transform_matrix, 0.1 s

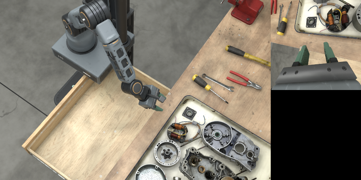R 138 524 971, -32 60 -73, 94 32 -15, 46. Camera 759 801 2466, -37 -24 -90, -57 82 1
matrix: -0.139 0.936 -0.323 0.138 0.731 0.317 0.604 0.524 0.668 -0.153 -0.728 0.971; gripper: 0.046

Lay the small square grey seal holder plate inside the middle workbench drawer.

matrix: -0.236 0.928 -0.289 0.110 0.730 0.365 0.577 0.568 0.641 -0.075 -0.764 0.971
